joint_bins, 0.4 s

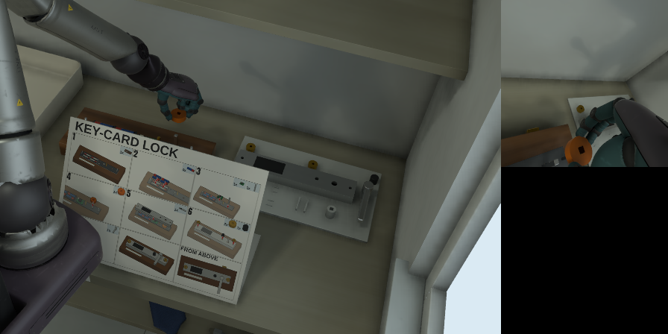R joints -42 36 -43 115 -9 10 53, 538 -7 978, 0 0 -100, 83 -56 0, 29, tips 16 25 124, 23 69 125, 6 68 125, -10 43 56, -22 42 51. Torso joints 738. Base. Camera -358 -563 1938, 63 26 -73, 46 -88 9

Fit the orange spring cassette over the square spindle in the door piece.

129 132 129 129 129 124 129 38 128 128 128 128 128 128 128 128 128 128 128 128 128 128 128 128 128 128 128
